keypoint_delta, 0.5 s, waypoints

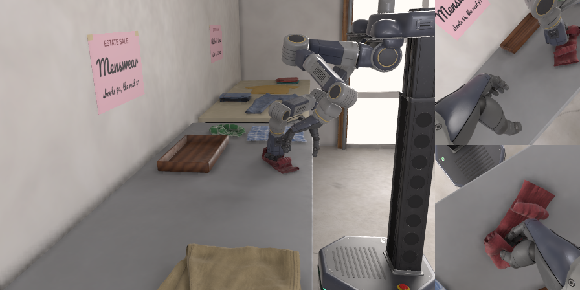R 222 553 1639, -15 51 84, 9 86 -51, 8, tips 15 36 124, 21 60 126, 4 60 125, -12 57 122, -27 59 109. L 261 425 1253, -7 100 4, 86 8 -50, 76, tips 15 -1 124, 21 -93 126, 4 -92 125, -13 -92 122, -27 -91 109. Base. Camera 1357, -2 30 95, 100 5 0

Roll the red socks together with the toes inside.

R498477512504544478509553448t499492500i500506500m500506500r500508500l500508500 L500500500496499503504500498t500500500i500500500m500500500r500500500l499497499
